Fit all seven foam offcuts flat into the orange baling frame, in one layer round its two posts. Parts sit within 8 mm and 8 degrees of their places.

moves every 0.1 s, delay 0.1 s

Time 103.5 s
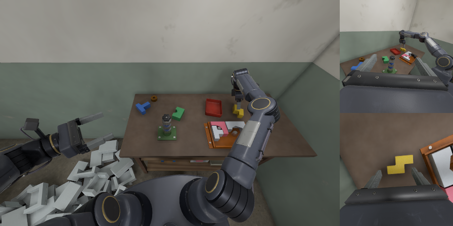C551 R620656397533594489468500405085e591591326 L442588309580513559560490421110e427534219

hold
hold
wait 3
R499499498
hold
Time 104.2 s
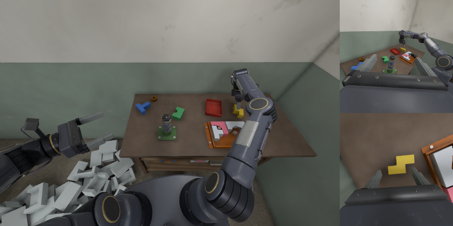C551 R620656398532594489467500406085e590592327 L442588309580513559560490421110e427534219

hold
hold
R500502499
R502506499
R504512498
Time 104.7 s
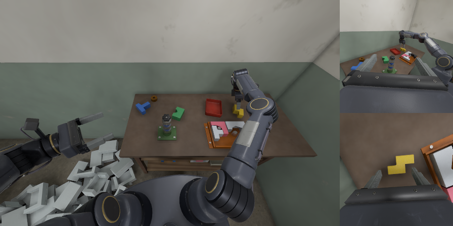C551 R620657397532594489467500406085e590592327 L442588309580513559560490421110e427534219

R504516498501499500500
R502518498
R501517498
R500513499
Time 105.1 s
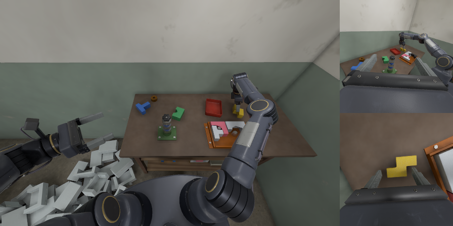C551 R621663397532594490468501405085e592595326 L442588309580513559560490421110e427534219

R499509499
hold
hold
hold
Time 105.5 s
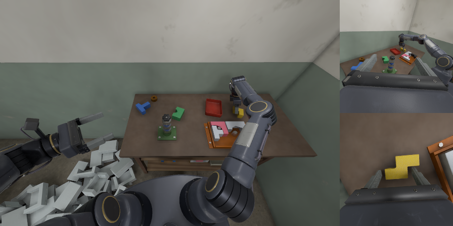C551 R621668397532594490468501405085e592597327 L442588309580513559560490421110e427534219

R500499499500500500471
hold
hold
hold
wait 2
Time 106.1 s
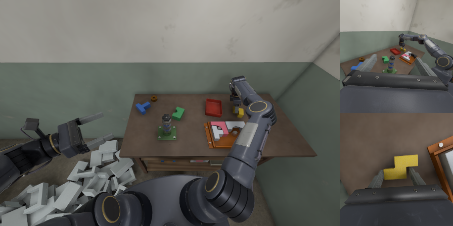C551 R621668397532594490468501405064e592597327 L442588309580513559560490421110e427534219

R499499499500500500497
hold
R499496499
hold
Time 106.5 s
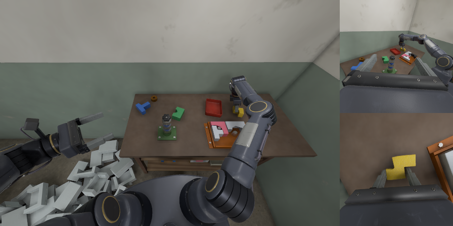C551 R621668397533594490468501405055e592597327 L442588309580513559560490421110e427534219

hold
hold
R499492499
R496484498
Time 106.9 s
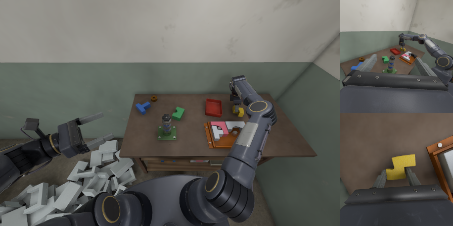C551 R621667397532594490468501405055e592597327 L442588309580513559560490421110e427534219

R484476495500499500500
R470473491500498500500
R459473486500495500500
R453478482500492500500
